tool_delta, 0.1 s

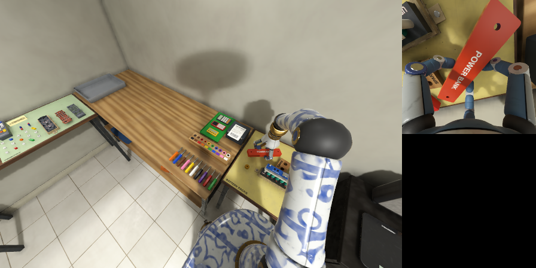R 366 674 418, 1 100 0, -2 0 100, 47, tips 0 -36 138, 25 16 136, -24 16 136. Base. Camera 1505, 0 77 63, 100 0 0

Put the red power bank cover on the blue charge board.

R495490452500500520485t500510497i499493498m501493498 B500500500
